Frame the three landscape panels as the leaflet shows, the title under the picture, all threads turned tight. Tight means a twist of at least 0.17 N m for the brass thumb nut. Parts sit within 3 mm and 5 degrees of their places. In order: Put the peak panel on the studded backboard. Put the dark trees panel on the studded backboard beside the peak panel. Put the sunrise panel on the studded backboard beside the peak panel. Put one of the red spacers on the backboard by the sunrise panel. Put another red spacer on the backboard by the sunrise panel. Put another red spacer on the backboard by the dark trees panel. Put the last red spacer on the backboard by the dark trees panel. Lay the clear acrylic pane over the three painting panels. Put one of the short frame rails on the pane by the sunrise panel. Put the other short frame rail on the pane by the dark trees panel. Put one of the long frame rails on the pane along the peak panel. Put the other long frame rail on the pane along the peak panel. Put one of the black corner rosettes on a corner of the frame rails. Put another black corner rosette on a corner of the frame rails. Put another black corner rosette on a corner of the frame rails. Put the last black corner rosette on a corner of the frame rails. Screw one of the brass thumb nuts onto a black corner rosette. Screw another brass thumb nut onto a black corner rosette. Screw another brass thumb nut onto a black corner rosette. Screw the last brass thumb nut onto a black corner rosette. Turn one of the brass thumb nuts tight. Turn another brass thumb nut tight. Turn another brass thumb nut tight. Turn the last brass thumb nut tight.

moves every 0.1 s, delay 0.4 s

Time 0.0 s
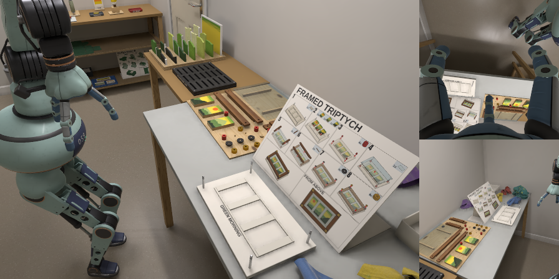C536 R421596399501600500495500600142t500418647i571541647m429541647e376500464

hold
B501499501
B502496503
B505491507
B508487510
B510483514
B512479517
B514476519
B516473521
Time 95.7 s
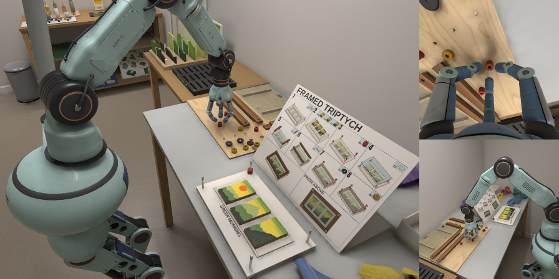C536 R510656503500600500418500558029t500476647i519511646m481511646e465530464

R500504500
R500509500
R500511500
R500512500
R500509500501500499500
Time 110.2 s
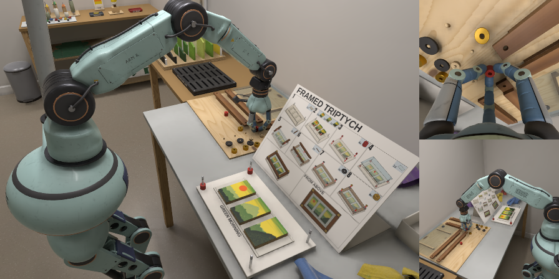C536 R546662494500600501571499571015t500486648i515509647m487508648e483550459

R500493500t500507497i492495496m508495496
R500491500
R500492500
R500495500
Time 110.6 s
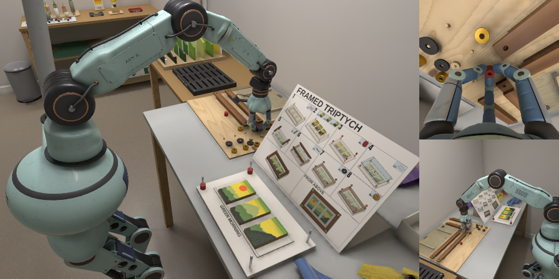C536 R546662494500600501571499571013t500487647i513508647m488507647e483550459

R500497500
hold
hold
hold
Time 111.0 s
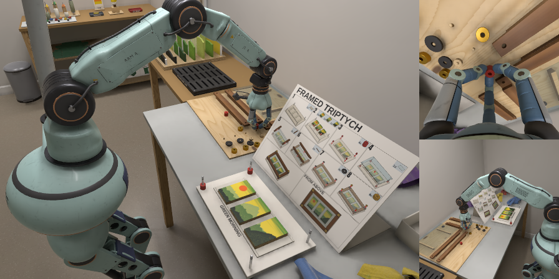C536 R546658494500600501571499571013t500487647i514508647m488507647e482548459

R496488494
R490476485
R483473473
R479476463
R479480457
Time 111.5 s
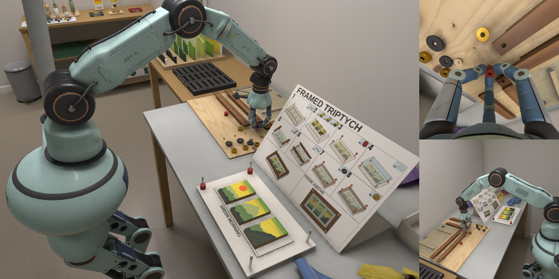C536 R546658494500600501571499571013t500487647i514508647m488507647e482548459

R481484454t500508496i491494495m510494495
R483487452t500509495i490493494m511493494
R485488450t500510495i489493494
R488490449
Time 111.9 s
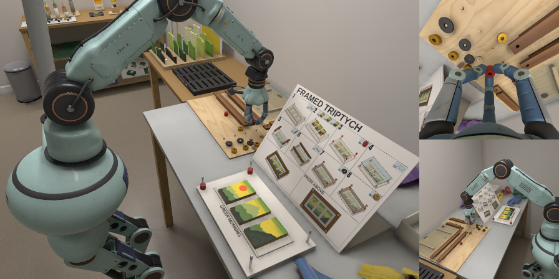C536 R539647483501600501571499571013t500487647i514508647m488507647e476534452

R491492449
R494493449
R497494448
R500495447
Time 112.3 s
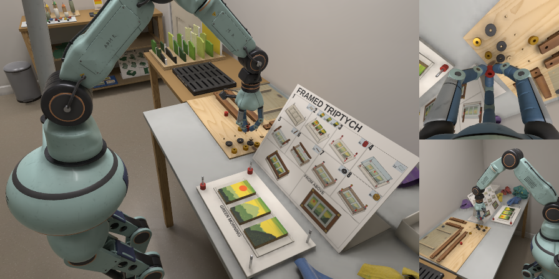C536 R531641461501600502571498571013t500487647i514508647m488507647e469521441

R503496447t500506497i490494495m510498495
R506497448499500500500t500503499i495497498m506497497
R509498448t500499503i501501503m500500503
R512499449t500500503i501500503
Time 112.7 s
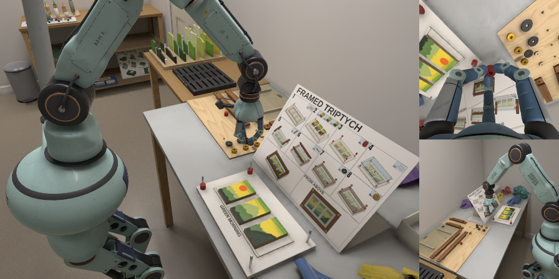C536 R529638439500600502571498571011t500489646i514508647m488505646e465516431

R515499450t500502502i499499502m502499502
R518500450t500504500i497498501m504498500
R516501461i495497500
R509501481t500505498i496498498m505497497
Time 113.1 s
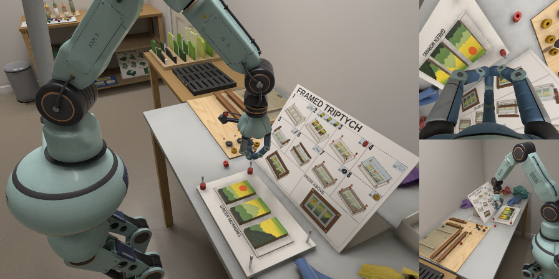C536 R531636415500600501571499571000t500493645i508504645m493504645e467516421

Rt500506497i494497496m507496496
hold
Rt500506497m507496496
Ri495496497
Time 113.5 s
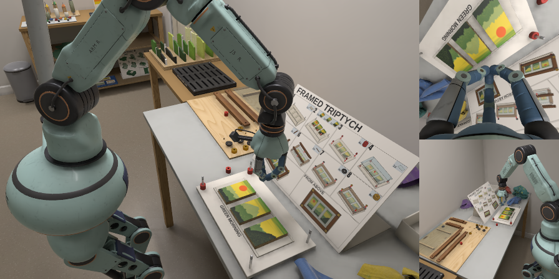C536 R538636395500600501571499571000t500493648i508504648m493504648e471521412

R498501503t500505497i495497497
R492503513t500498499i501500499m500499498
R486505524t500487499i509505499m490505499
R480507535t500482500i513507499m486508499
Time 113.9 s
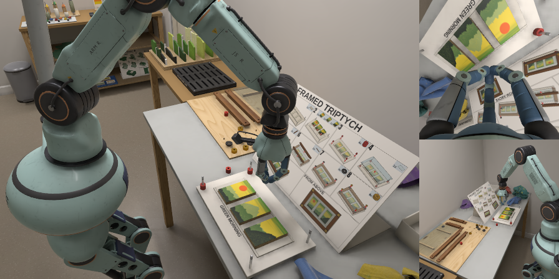C536 R538636394501600501571499571000t500494647i507505647m493504648e472521412

R476510541t500486500i512507500
R475513542
R475515542
R476517541
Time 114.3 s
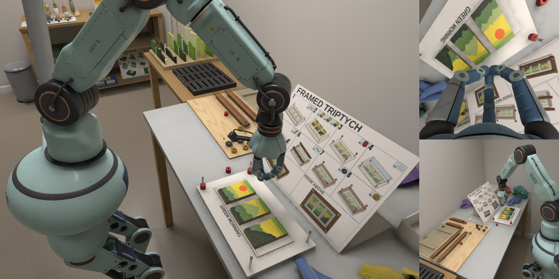C536 R535638400501600501571499571004t500490647i509505646m492505646e470520414

R476521540
R480524534
R485525525
R491522515
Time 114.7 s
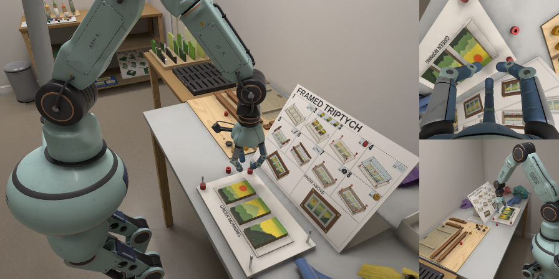C536 R525643418501600500571499571031t500476647i520512646m480512646e467516423

R496516507
R499509503500500500500
hold
hold
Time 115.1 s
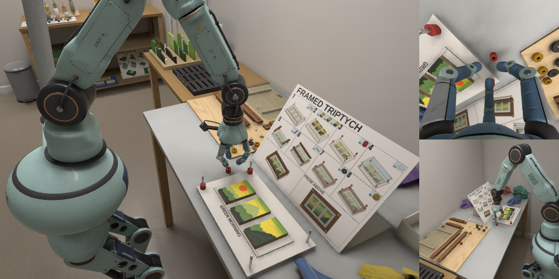C536 R516653432501600500571499571032t500476647i521512646m479512646e468518430

R501504499
R500509499
R500512500
R500512500
